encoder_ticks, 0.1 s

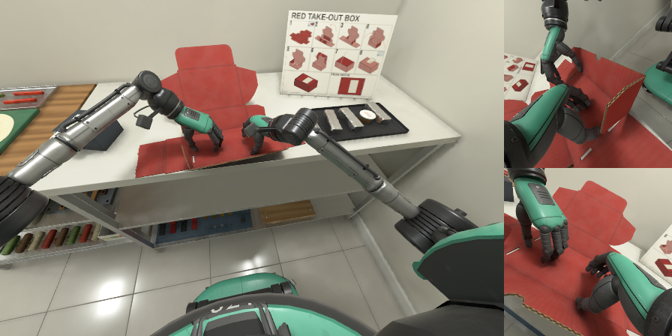R joints 33 39 -36 117 29 -63 43, 531 -90 29, 16 28 -95, 97 15 21, 58, tips 15 11 125, 21 84 125, 4 85 125, -12 85 122, -27 84 111. L joints 71 27 -63 71 97 -78 -65, 543 52 18, 0 -1 -100, 16 99 -1, 46, tips 16 -16 124, 21 -77 125, 4 -78 125, -12 -78 122, -28 -80 109. Torso joints 244. Base. Head -11 46. Camera 131 -15 428, 59 -13 -80, -18 -98 2
2419,2487,1642,3377,2374,1336,2537,58,15,11,125,21,84,125,4,85,125,-12,85,122,-27,84,111,2857,2354,1336,2851,3148,1158,1312,46,16,-16,124,21,-77,125,4,-78,125,-12,-78,122,-28,-80,109,244,0,0,2048,1927,2567

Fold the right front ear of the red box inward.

2405,2476,1649,3404,2328,1291,2598,63,15,6,123,21,84,125,4,84,126,-12,85,122,-28,87,110,2870,2342,1326,2825,3166,1139,1262,54,13,-8,124,21,-83,125,4,-84,125,-12,-84,122,-27,-84,109,244,0,0,2048,1926,2568
